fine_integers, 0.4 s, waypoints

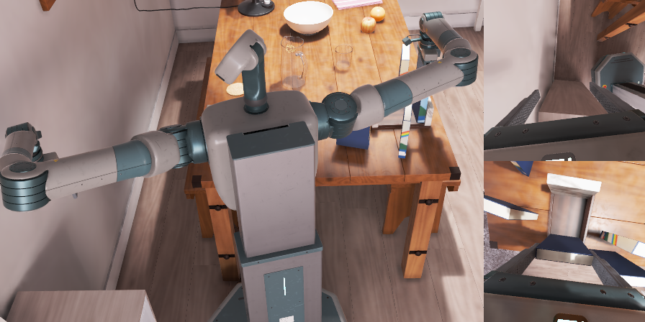R 531 -736 926, 0 0 -100, 97 -25 0, 125. L 215 649 992, 1 -1 -100, 1 -100 1, 128. Base. Camera -1078 178 2169, 74 -8 -67, -19 -98 -9
53088,-73628,92570,24832,19241,-77,12481,21513,64885,99232,31286,213,230,12800,0,0,0

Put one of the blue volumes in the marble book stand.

53076,-73726,92862,24806,19212,-78,12800,21518,64863,99241,31285,204,222,12800,10,9,-4
